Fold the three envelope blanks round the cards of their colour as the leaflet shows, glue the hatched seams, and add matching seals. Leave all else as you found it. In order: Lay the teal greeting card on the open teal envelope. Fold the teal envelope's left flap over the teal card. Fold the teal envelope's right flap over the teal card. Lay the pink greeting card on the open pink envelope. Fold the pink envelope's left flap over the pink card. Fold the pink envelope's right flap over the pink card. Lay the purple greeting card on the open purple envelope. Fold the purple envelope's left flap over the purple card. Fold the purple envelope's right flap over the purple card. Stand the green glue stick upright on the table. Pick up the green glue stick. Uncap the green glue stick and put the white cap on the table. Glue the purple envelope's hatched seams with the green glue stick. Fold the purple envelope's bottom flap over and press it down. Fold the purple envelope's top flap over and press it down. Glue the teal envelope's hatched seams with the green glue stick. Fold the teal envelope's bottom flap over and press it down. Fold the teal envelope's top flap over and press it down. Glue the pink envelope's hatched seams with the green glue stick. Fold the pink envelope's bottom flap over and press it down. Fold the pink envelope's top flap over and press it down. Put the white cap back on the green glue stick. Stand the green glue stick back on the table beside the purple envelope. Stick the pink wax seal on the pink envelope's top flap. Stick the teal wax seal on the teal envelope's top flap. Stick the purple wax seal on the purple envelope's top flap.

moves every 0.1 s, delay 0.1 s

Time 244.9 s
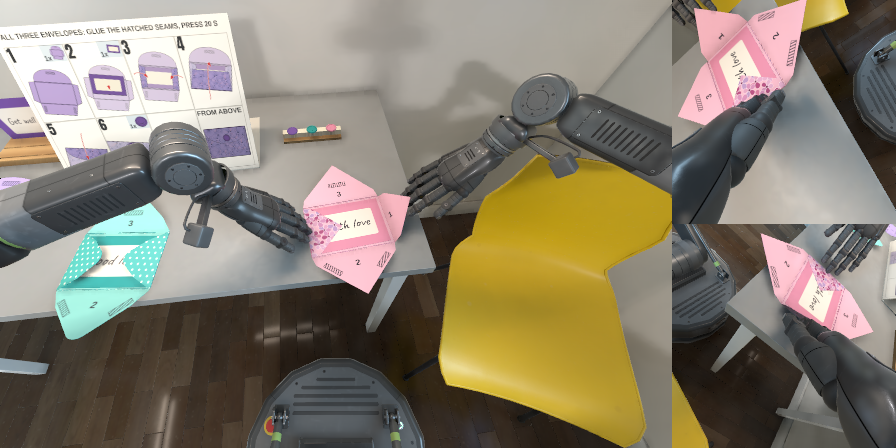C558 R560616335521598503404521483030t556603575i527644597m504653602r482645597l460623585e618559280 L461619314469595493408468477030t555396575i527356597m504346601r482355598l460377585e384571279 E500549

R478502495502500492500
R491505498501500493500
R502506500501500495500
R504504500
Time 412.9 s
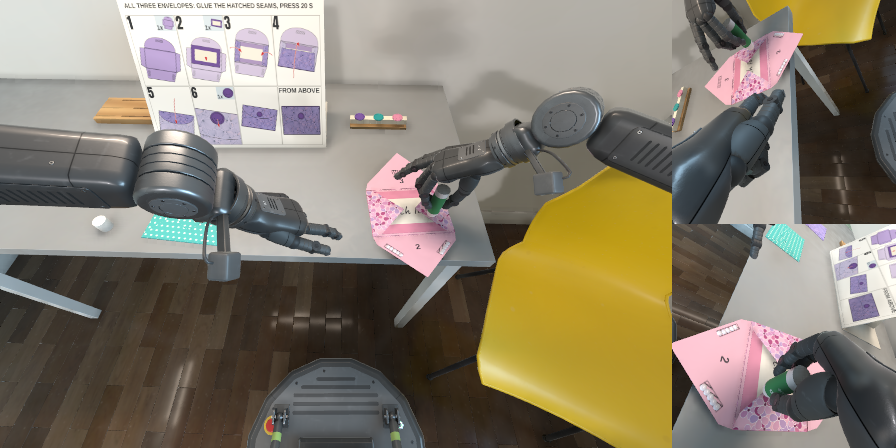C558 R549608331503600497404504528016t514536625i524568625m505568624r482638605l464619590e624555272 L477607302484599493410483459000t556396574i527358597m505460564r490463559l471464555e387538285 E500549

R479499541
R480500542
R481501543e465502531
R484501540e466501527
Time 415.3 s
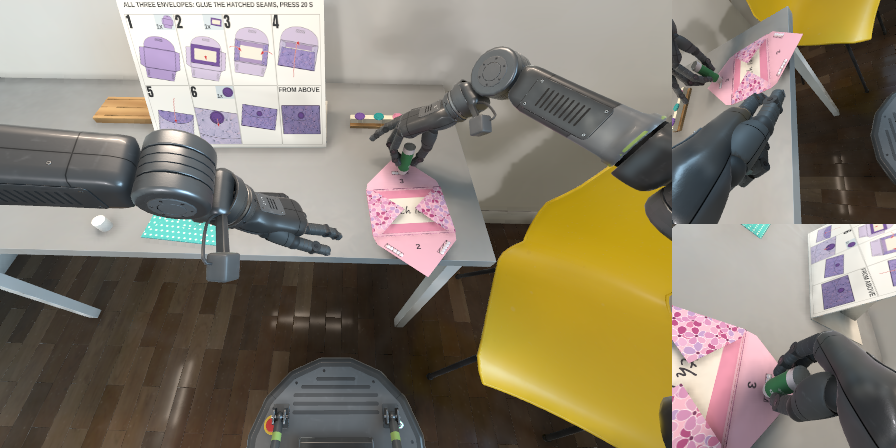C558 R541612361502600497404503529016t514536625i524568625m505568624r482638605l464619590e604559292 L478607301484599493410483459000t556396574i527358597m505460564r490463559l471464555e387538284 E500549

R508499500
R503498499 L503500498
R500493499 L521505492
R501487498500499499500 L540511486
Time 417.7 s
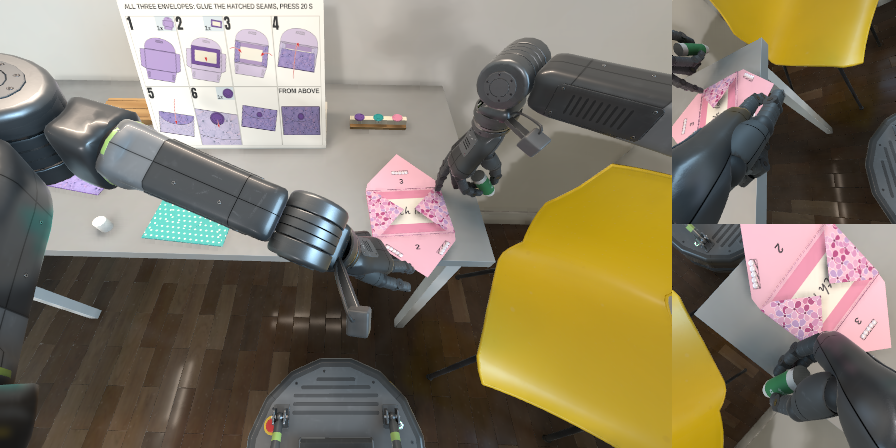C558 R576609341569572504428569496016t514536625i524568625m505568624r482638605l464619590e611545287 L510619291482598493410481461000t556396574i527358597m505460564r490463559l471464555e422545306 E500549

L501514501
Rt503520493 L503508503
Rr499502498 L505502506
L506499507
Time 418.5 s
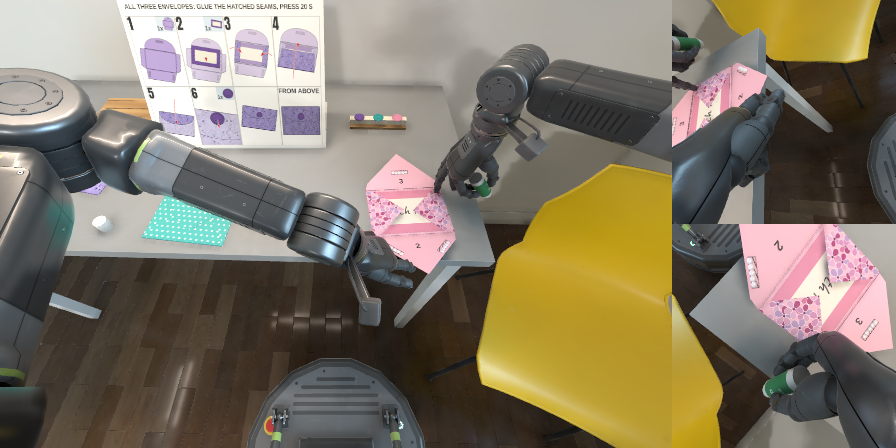C558 R576610342568573505427568496016t514536625i524568625m505568624r484636606l464619590e611546287 L513624295481598492410480461000t556396574i527359598m505460564r490463559l471464555e425549307 E500549

L500485505500500500500
L500477510
L500472518
L500474530
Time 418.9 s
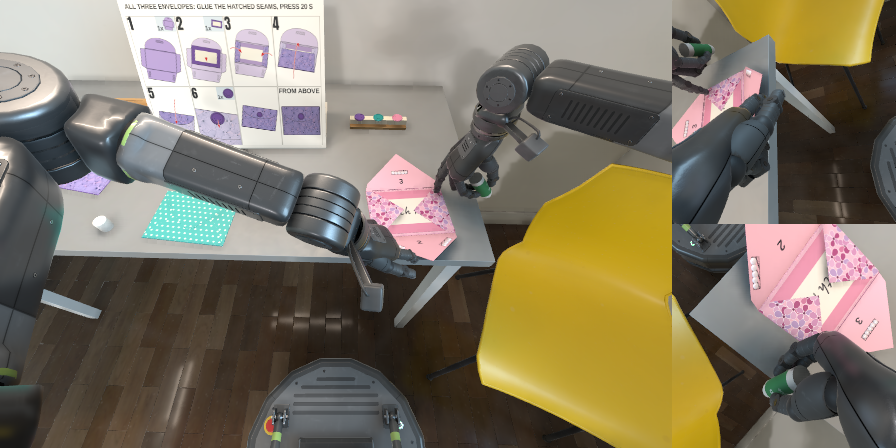C558 R576610342568573505427568496016t514536625i524568625m505568624r484636606l464619590e611546287 L513617298482598492410480461000t556396574i527359598m505460564r490463559l471464555e425545307 E500549

L500482539e497488498
L497496544
L495510544
L494521537
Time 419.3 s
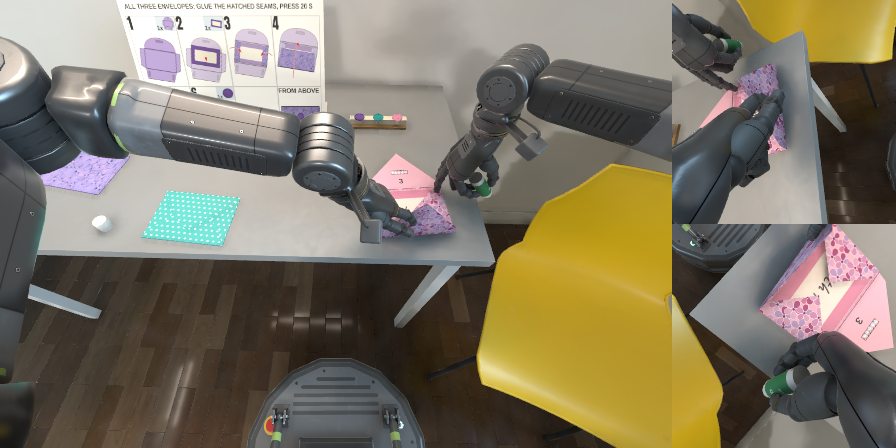C558 R576610342568573505427568496016t514536625i524568625m505568624r484636606l464619590e611546287 L512612315481598492410480461000t556396574i527358597m505460564r490463559l471464555e423541306 E500549

L494527527
L496524515
R499501497 L498517506
R498495486 L499508501
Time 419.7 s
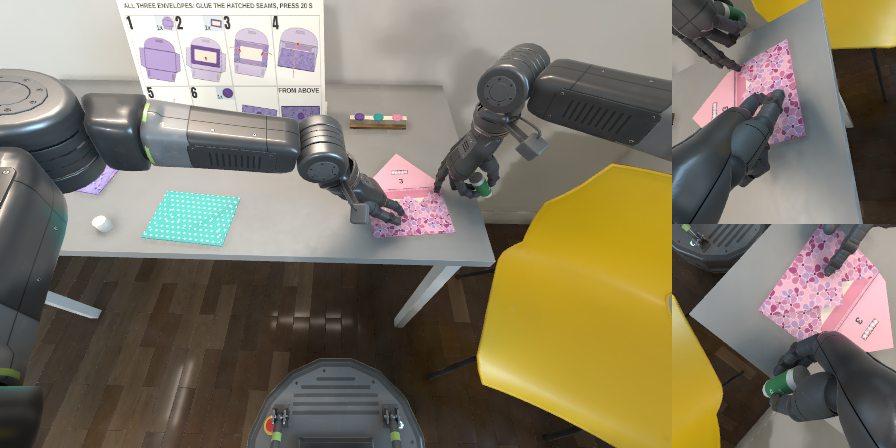C558 R576610341568573505427568496016t514536625i524568625m505568624r484636606l464619590e611546287 L511622325481598492410480461000t556396574i527358597m505460564r490463559l471464555e423549306 E500549

R495490473
R493490464t503520493
R493496461 L498498499e502495501
R494504469e508499491 L498484505
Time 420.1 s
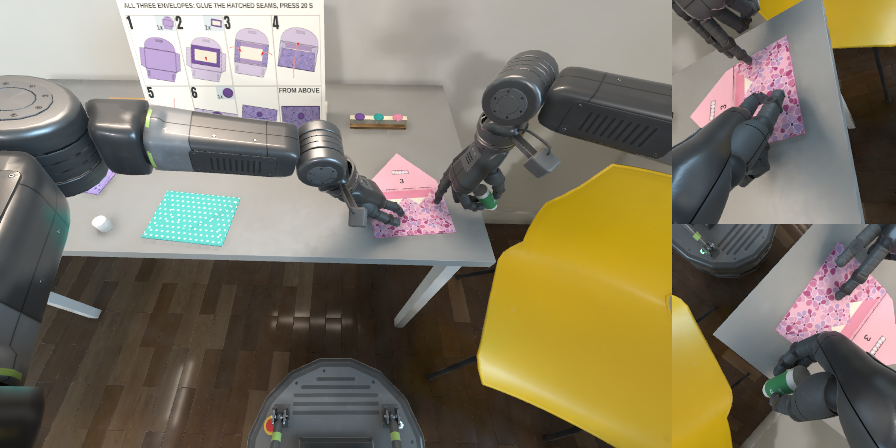C558 R574607329569572504428569496016t515536625i524568625m505568624r482639603l464619590e615545283 L511624325482598492410481461000t556396574i527357596m505460564r490463559l471464555e423550306 E500549

R496509480t502520493 L497471513500501501500
R497505490 L496476527500503500500
Rt501520493 L494491539500504500500
L493499546500504500500
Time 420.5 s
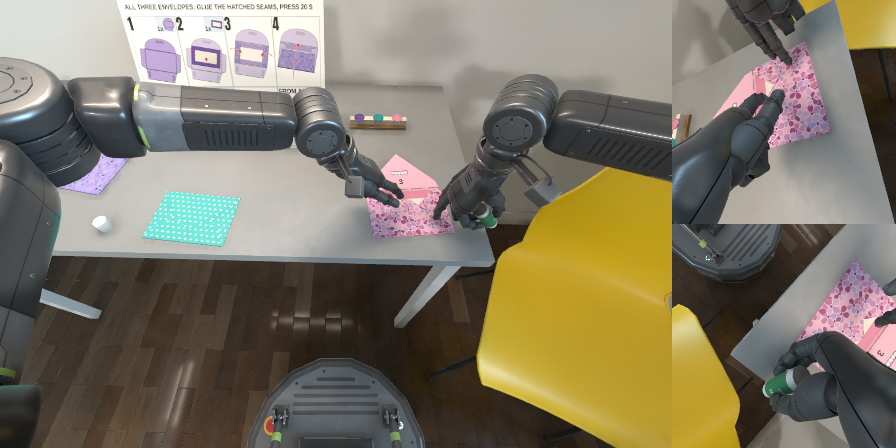C558 R572610323569573505428569496016t514536625i524568625m505568624r480638604l464619590e618545280 L509616334481598493409480463000t556396574i527358597m505460564r490463559l471464555e423546306 E500549

R500502499 L493500547500504500500
L492500546500504500500
Rt503520493 L492499546501505500500
R500501499 L493499547501505500500e531509504
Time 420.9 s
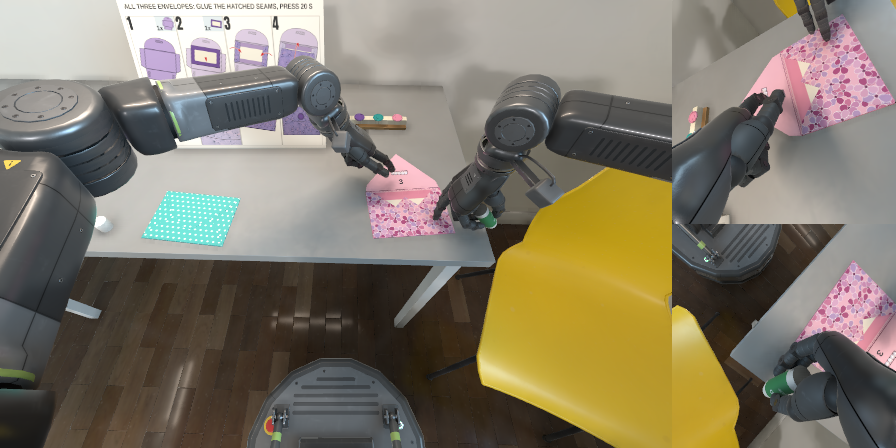C558 R572610322568573505427568497016t514536625i524568625m505568624r481638604l464619590e618545279 L507616354481598493407480469000t556396574i527358597m505460564r490463559l471464555e429552307 E500549

L493499544501504500500
L495499527
L497499509
hold
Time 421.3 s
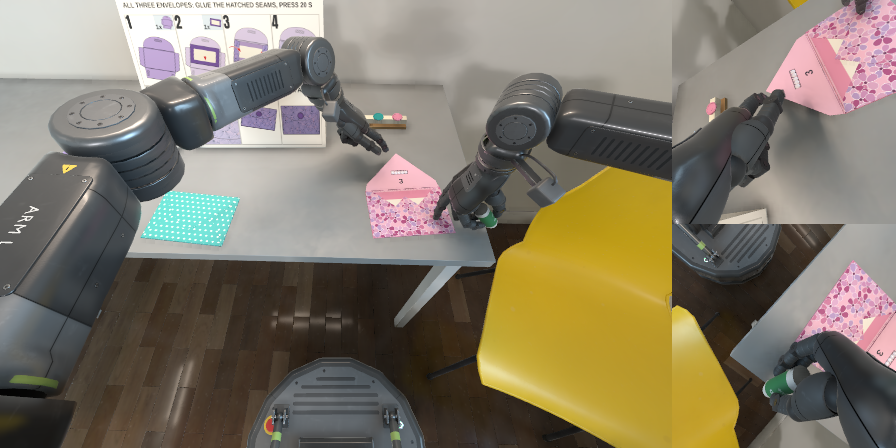C558 R572609322568573504427568497016t514536625i524568625m505568624r481638604l464619590e618545279 L504616369481598494406480474000t556396574i527358597m505460564r490463559l471464555e441555308 E500549

hold
L499507497
L500516495
L500519495
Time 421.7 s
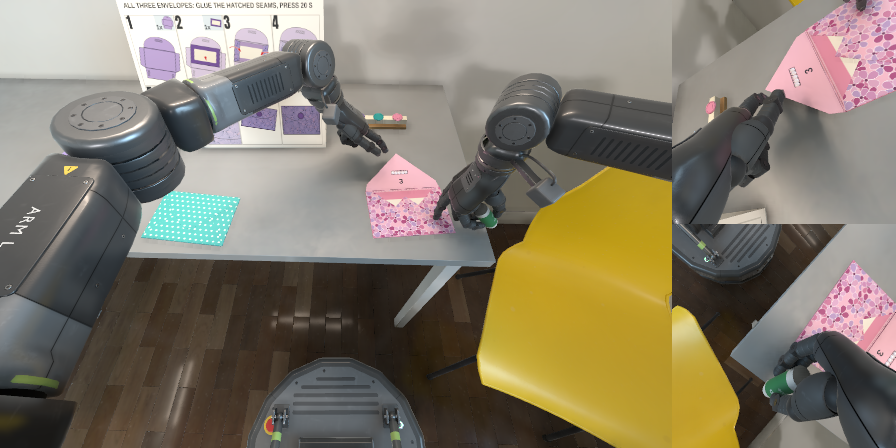C558 R572609322568573504427568497016t514536625i524568625m505568624r481638604l464619590e618545279 L505618369481598495406480473000t556396574i527358597m505460564r490463559l471464555e441556308 E500549

L501514497
L503508496
L506502494
L507499493
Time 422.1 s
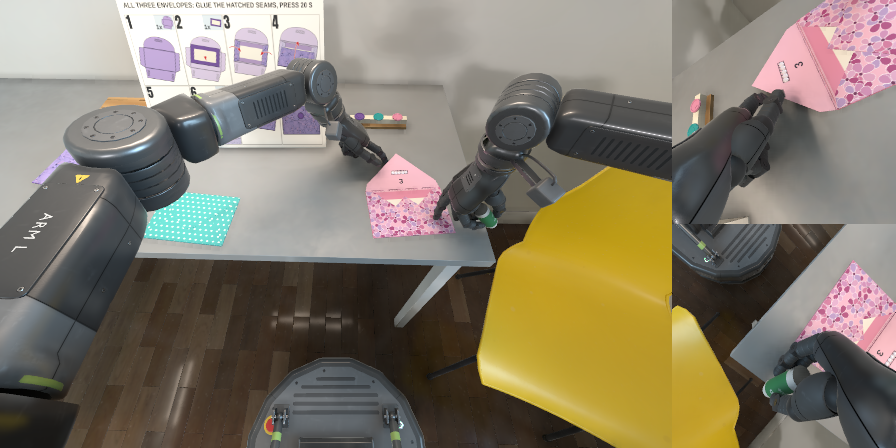C558 R572609322568573504427568497016t514536625i524568625m505568624r481638604l464619590e618545279 L506624367481598495406480473000t556396574i527358597m505460564r490463559l471464555e441559308 E500549

L506499493
L504499495
L502498497
L501494496
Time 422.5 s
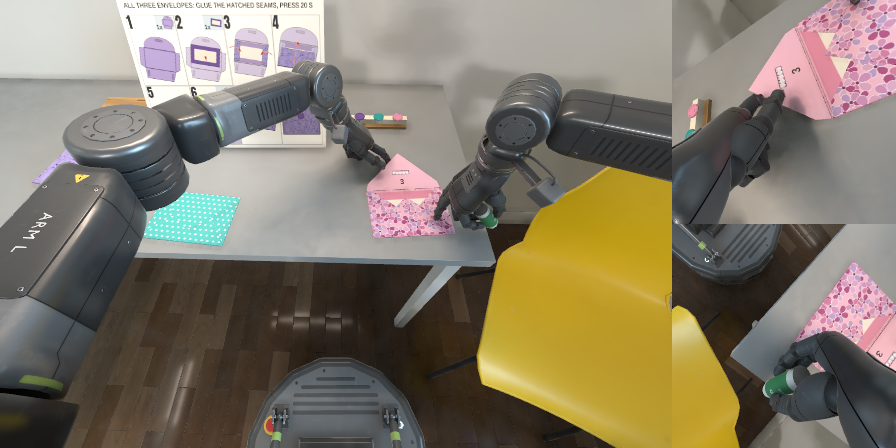C558 R572609322568573504427568496016t514536625i524568625m505568624r482638604l464619590e618545279 L508624365481598495406480473000t556396574i524358598m505460564r490463559l471464555e441559308 E500549

L501488495
L502481492e495486501
L502477487
L503475480
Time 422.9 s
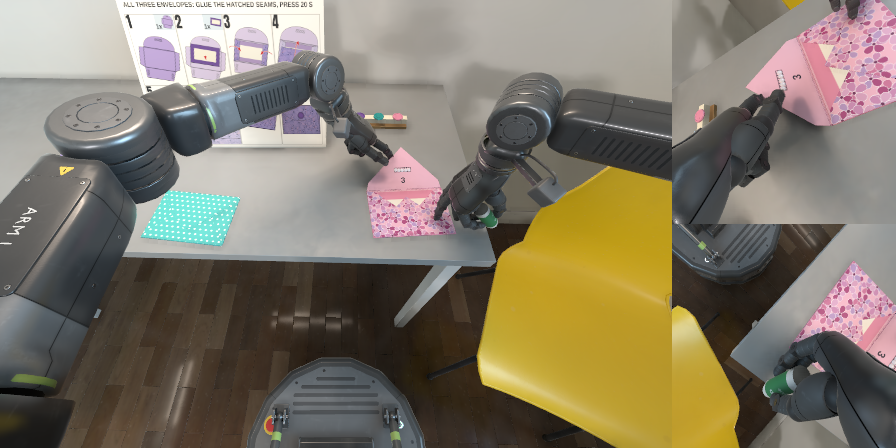C558 R572609322568573504427568496016t514536625i524568625m505568624r482638604l464619590e618545279 L509618363481598495406480473000t556396574i525358598m505460564r490463559l471464555e440556308 E500549

L505475472
L506484464
L507496460e487489498
L507508460
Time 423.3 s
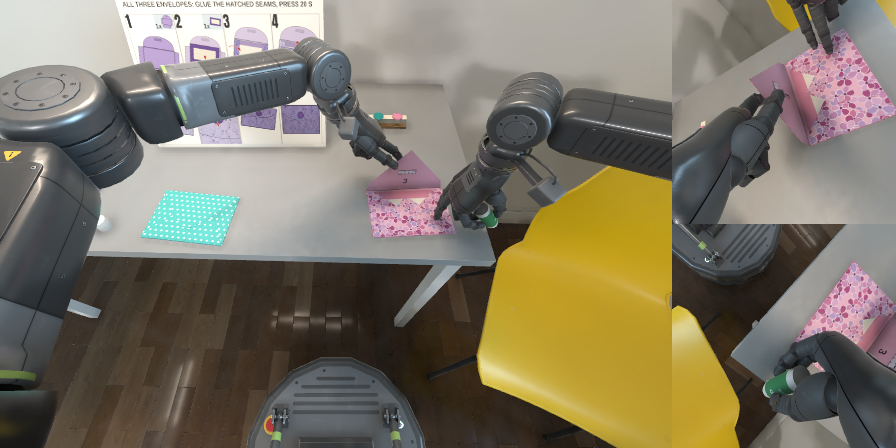C558 R572609322568573504427568496016t514536625i524568625m505568624r482638604l464619590e618545279 L511610350481598495406480473000t556396574i526358597m505460564r490463559l471464555e432549308 E500549

L506517463
L503524471
L501525480
L501521488
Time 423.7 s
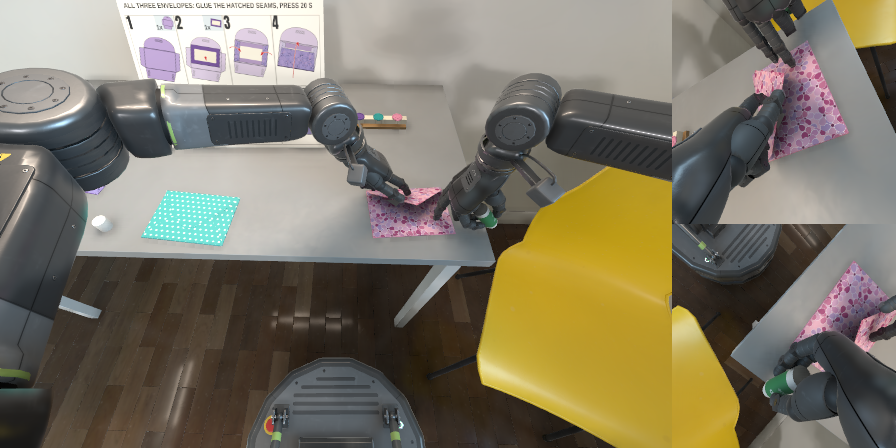C558 R572609322568573504427568496016t514536625i524568625m505568624r482638604l464619590e618545280 L514619337481598495406480473000t556396574i526358597m505460564r490463559l471464555e428549307 E500549

L500514494e504505501
L499508498
L499505499
hold
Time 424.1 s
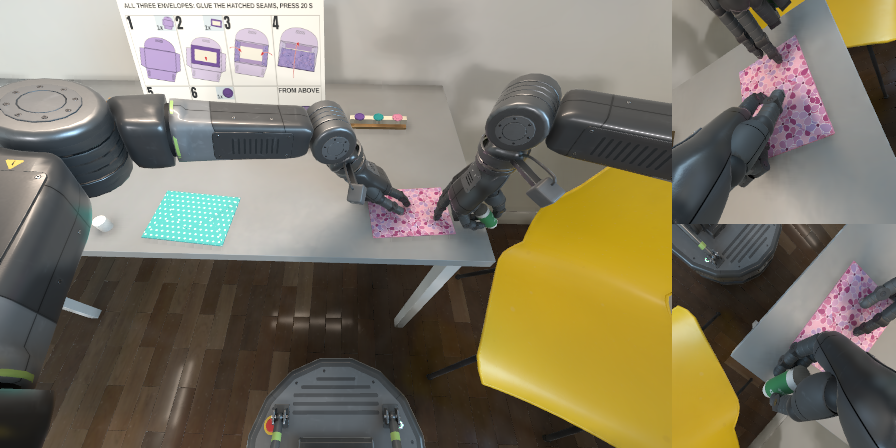C558 R572610322568573504427568496016t514536625i524568625m505568624r482638604l464619590e618545280 L514624335482598495406481473000t556396574i526356596m505460564r490463559l471464555e429552307 E500549

hold
hold
hold
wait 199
R500487499 L499487499
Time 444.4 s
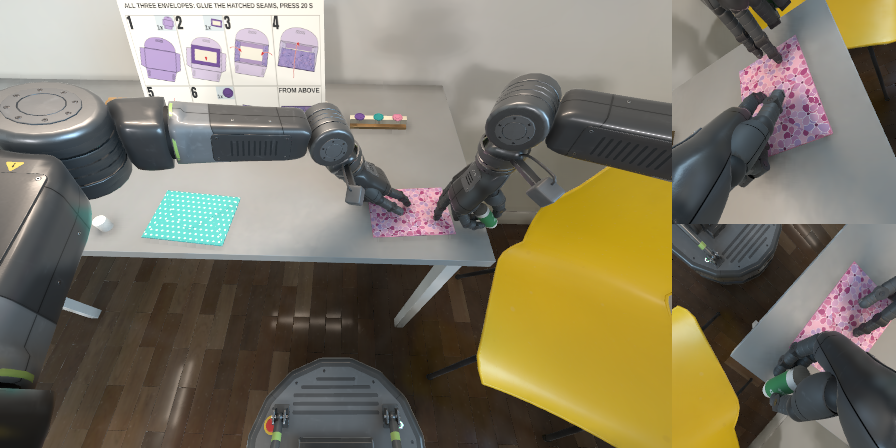C558 R572609322568573504427568496016t514536625i524568625m505568624r482638604l464619590e618545280 L514624335483598495405482473000t556396574i526356595m505460564r490463559l471464555e428552307 E500549

R500472499 L499473499
R499463500t503520493 L500463500
R499466499 L499466498
R499478499 L499478498
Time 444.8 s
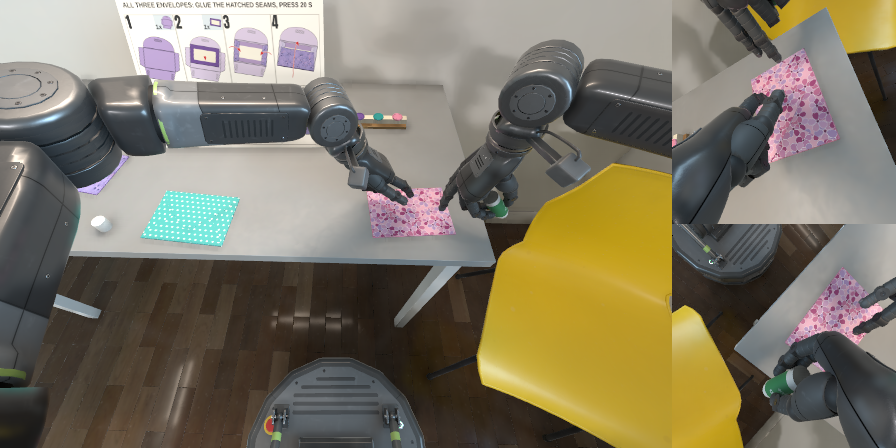C558 R572598322569573504428569496016t514536625i524568625m505568624r482639603l464619590e618542279 L514613334481598495406481473000t556396574i527358597m505460564r490463559l471464555e427548307 E500549

hold
Rt502520493 L499499500
R499499500
hold
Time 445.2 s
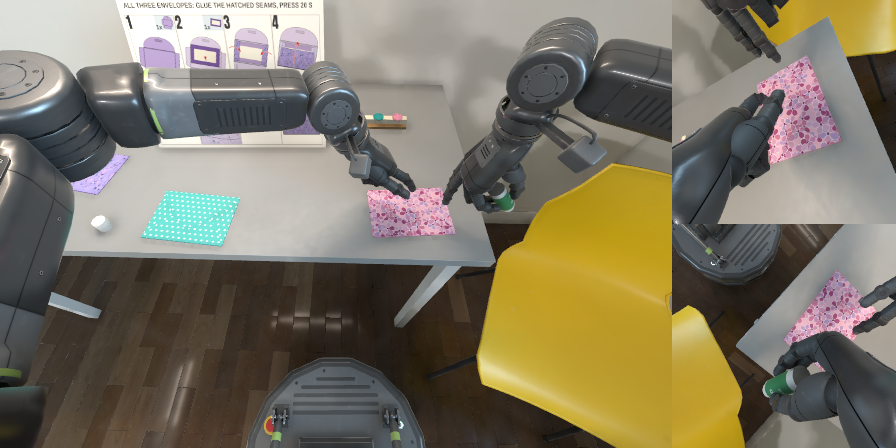C558 R573595322569572504428569496016t514536625i524568625m505568624r482639603l464619590e618540279 L514610334481598495406480473000t556396574i527358597m505460564r490463559l471464555e427545307 E500549

hold
hold
R499498498
hold
hold
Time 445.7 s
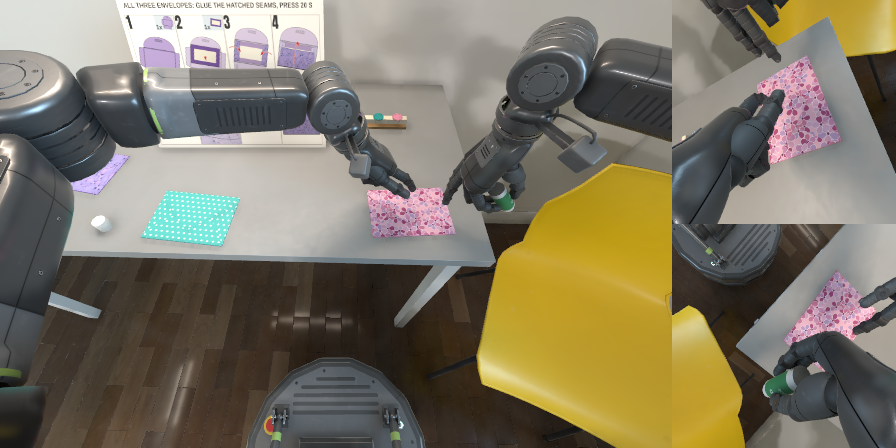C558 R572595322569572504428569496016t514536625i524568625m505568624r482639603l464619590e618540279 L514610334481598495406480473000t556396574i527358597m505460564r490463559l471464555e427545307 E500549

hold
Lt502502502i500501502m500500501
Lt518519512i499509511m500502513
Lt521548530i498520519m500490541r500500501l501500501
Lt501576543i498527521m500459556r500499503l504500501
Lt458591539i498526517m501435546r500498506l506498503
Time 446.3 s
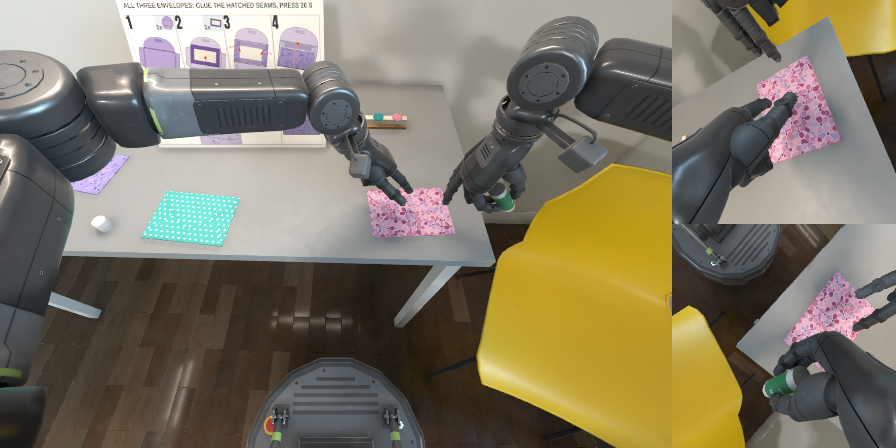C558 R572595322569572504428569496016t514536625i524568625m505568624r482639603l464619590e618540279 L514610334481598495406480473000t571413586i526365607m505462580r490463559l472464555e427545307 E500549

Lt442572521i499519509m501443521l506498503
Lt457543505m500471503r500498504l504498503
Lt482519497m500489499l502499502
Lt491507498
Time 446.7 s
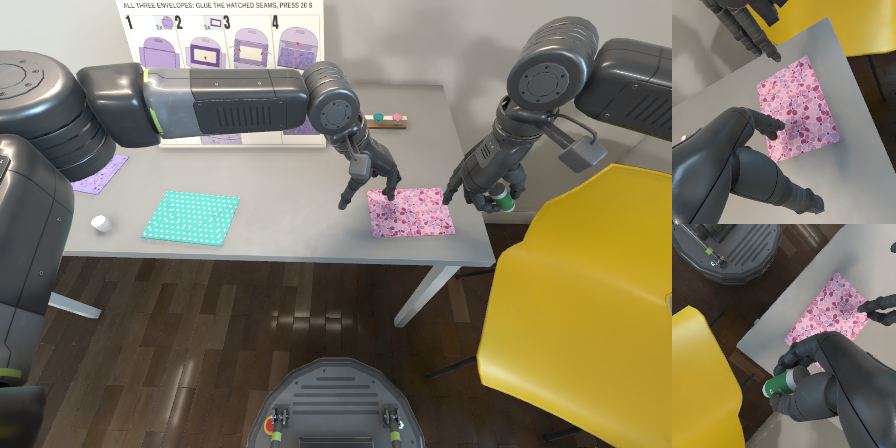C558 R572595322569572504428569496016t514536625i524568625m505568624r482639603l464619590e618540279 L514610334481598495406480473093t524505625i524396625m506397625r490460565l478462558e427545307 E500549

Ll500499501
R497498500499502501500 L498498498501497500500t496495501i500502500m500506500e500494500
R494496503496509504500e495497505 L494497494501490500500t499489501i500508500m500512500e494489498
R492494505494514506500 L491495491502484499500t500489501i500508499m500512500e489487496
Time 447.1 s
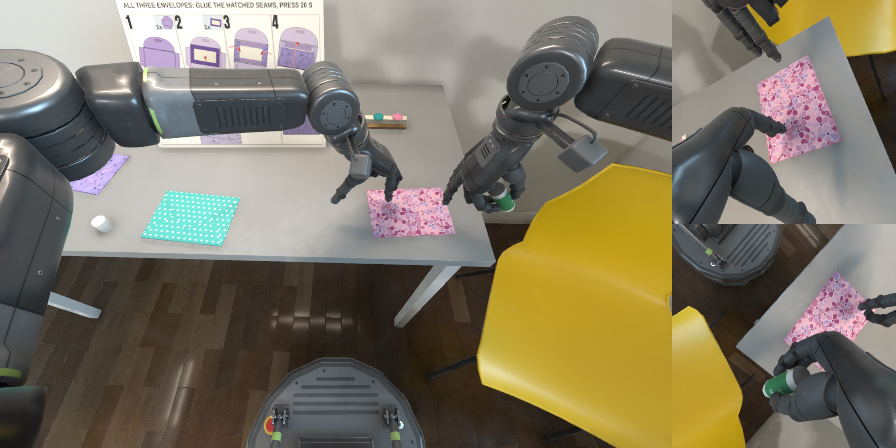C558 R572595322569573503427569496016t514536625i524568625m505568624r482639603l464619590e618540279 L514610334481598495406480472096t515511623i523399626m506395625r490460566l479461560e427544307 E500549

R491493506493516507500 L490495490502482499500t500488500m500512500e488486495
R492495506493516507500 L490495490502481499500t500489500i501507499m500512500
R493495506493516507500 L490495491502481499500t500489500i500511500m500512500
R492494505493516507500 L490495490502482499500t500488500i500513500m500512500
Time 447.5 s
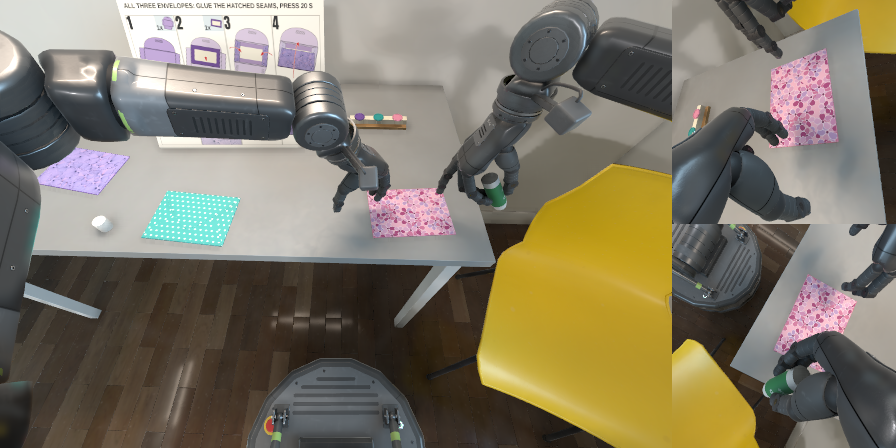C558 R569593324559578481421561507016t514536625i524568625m505568624r482639603l464619590e615540282 L510608331484598493416482448071t515496625i523409625m506411625r490460566l479461560e423538305 E500549

R492494505493516507500 L490495490502482499500t500489500i500512500m500505500
R492494505494516507500 L490495489502481500500t500497500i500505500m500505500
R492495505494516507500 L490495490502481500500t500498500i500504500m500504500
R493495505493516507500 L490495490502482499500t500501500i500501500m500501500e500492498
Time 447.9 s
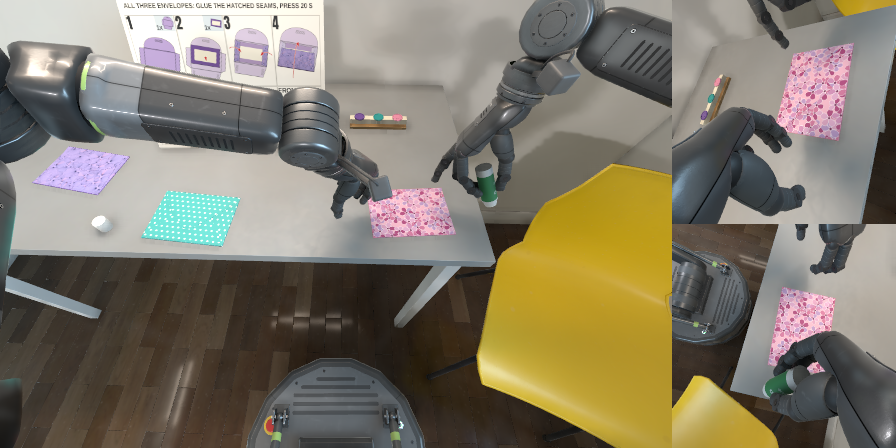C558 R565591326543581460418554520016t514536625i524568625m505568624r482639603l464619590e614541284 L506607327487599492434485427046t515484625i524423625m506421625r490460566l479461560e420535303 E500549

R493495505493516508500 L490496490502482499500t500493499i500504499m500503499r500500499l500500499
R493495505493516508500 L490495490502482499500t500498500i500501500m500501500r499500500l501500500
R493495505493516507500 L490494490502481499500t500494499i500503500m500504500l500500499
R493495504493516507500e500501500 L490495490502481500500t500501500i500498500m500500501r500500501l500500501
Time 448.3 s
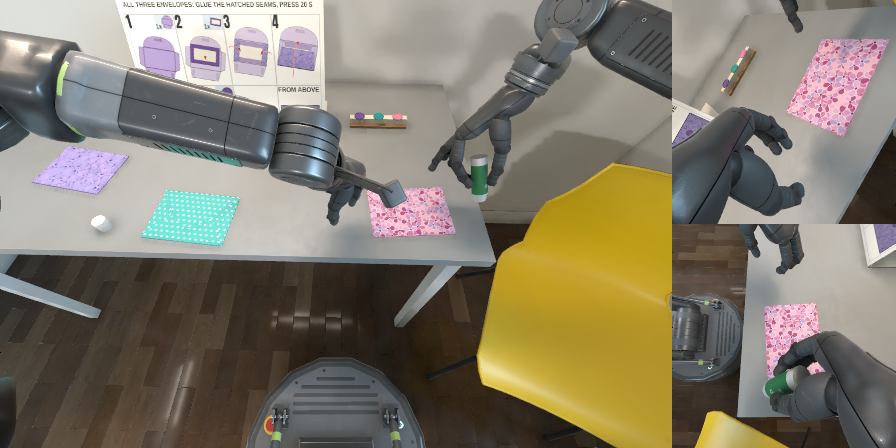C558 R561589328522579443419547535016t514536625i524568625m505568624r482639603l464619590e614543284 L502605323490599492456489411040t515480624i524426625m506425625r490460565l479461559e419532302 E500549

R493495504493516507500 L490496489502482500500i500499500
R493495504494516507500 L490495489502482500500
R493496504493516507500 L490495489502482499500l501500500
R493495504493516507500 L491495490502482499500e507495501
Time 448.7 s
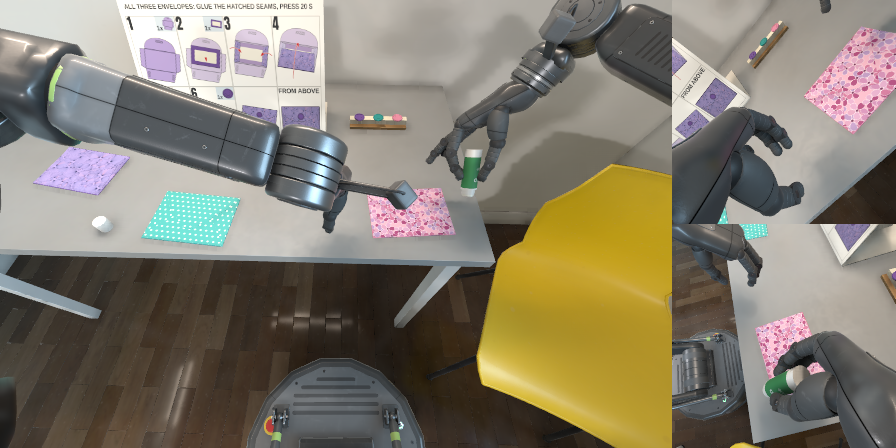C558 R558588330499574432424543549016t514536625i524568625m505568624r482639603l464619590e614545284 L498603319493600493482492402041t515481624i524425625m506425626r490460566l478461560e420531303 E500549

R493496503493516507500 L490496490502482500500e509493501
R494496503493516507500 L490496490502482500500
R493495503493516507500 L490495489502482500500
R493496503493516507500 L490495490502482499500
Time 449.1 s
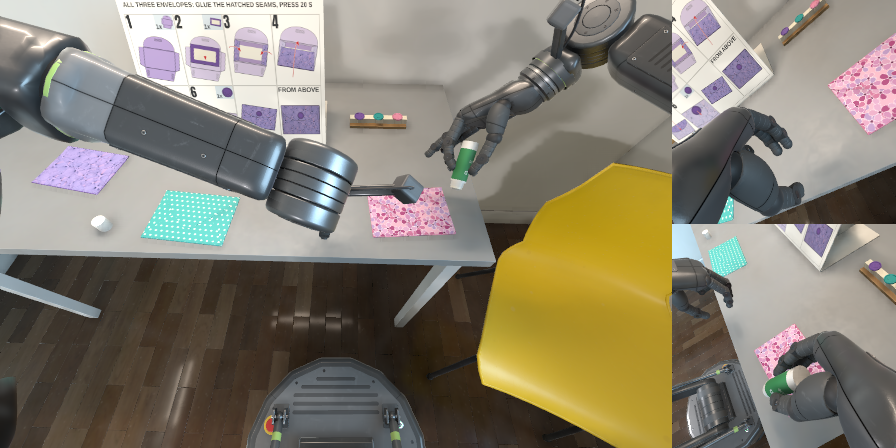C558 R554586331475565428433542561016t514536625i524568625m505568624r482639603l464619590e616547281 L494601315496600495509495401041t515481624i524425625m506425626r490460566l479461560e423528303 E500549

R493496503493516507500 L490495490502482499500
R493496503493516507500e508502490 L491496490502482500500
R493496502493516507500 L491496490502482500500e510494501
R493495502493516507500 L490495490502482499500e510487498
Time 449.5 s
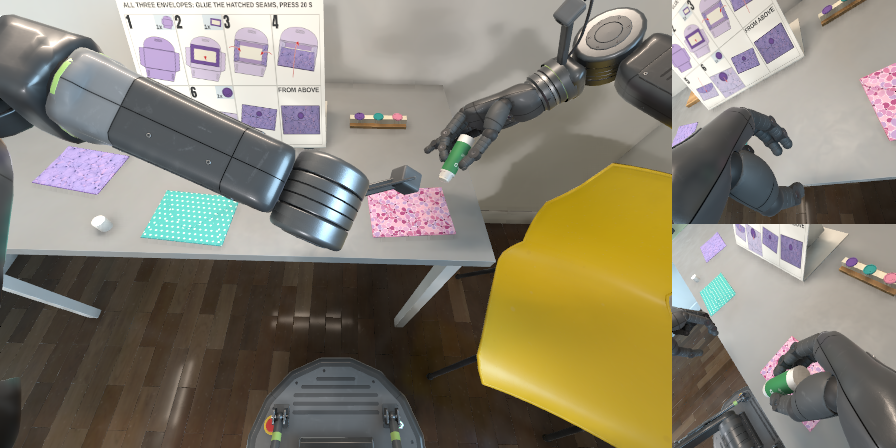C558 R550584333451553431445543572016t514536625i524568625m505568624r482639603l464619590e620549278 L491599311498600497536498407041t515481624i524425625m506425626r490460566l479461560e427528304 E500549

R492496502493517508500 L490495489502481499500e511483497
R493496502494516507500 L492496491502484500500
R493495502494516507500 L495497495
R492497502493516507500 L497499498500498500500
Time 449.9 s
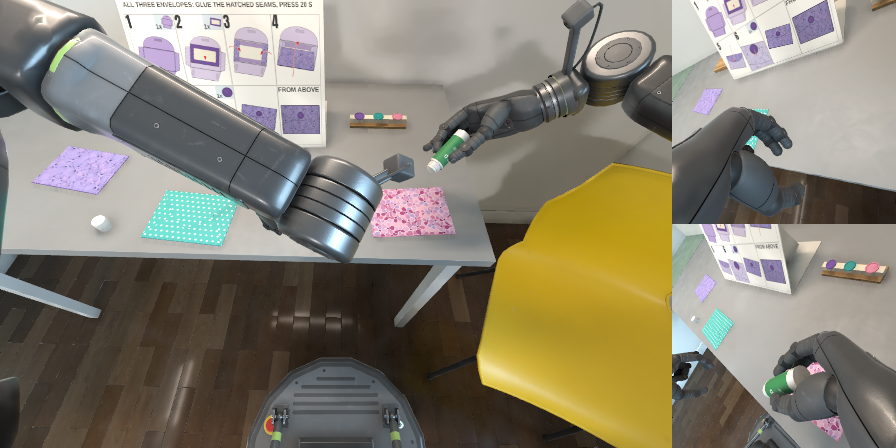C558 R547582335430540441458545579016t514536625i524568625m505568624r482639603l464619590e623550273 L487598307500600501559501419041t515481624i524425625m506425626r490460566l479461560e431522303 E500549

R491497502493516507500
R492496501493516507500
R493496500493517507500
R492496501493517508500
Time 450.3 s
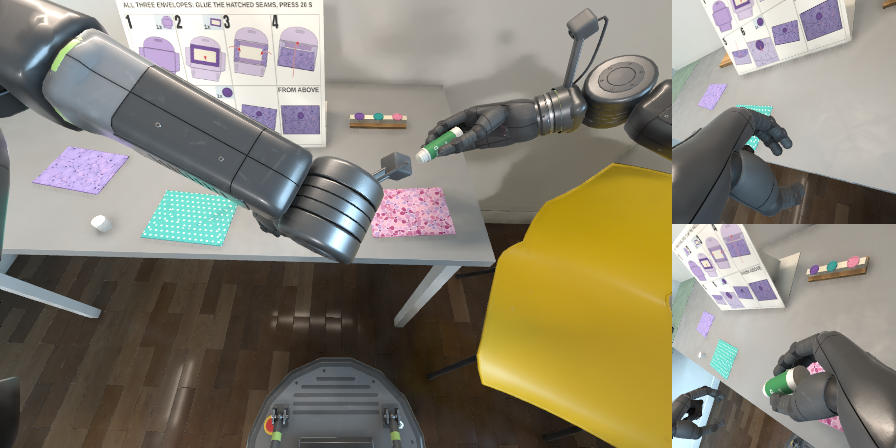C558 R543580337414526456473550582016t514536625i524568625m505568624r482639603l464619590e627552267 L486598307500600501561501421041t515481624i524425625m506425626r490460566l479461560e431523303 E500549

R491496501493516508500
R491496501493516507500
R491496501493516507500
R491495501493516507500
